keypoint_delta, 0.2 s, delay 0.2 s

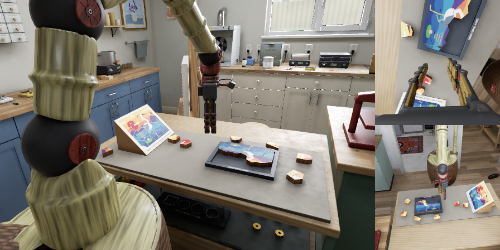R 81 368 888, 1 100 0, -12 0 -99, 57. Base. Camera 1359, -1 38 93, 100 3 0

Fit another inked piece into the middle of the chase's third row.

R400473570513500497483501504 B500500500
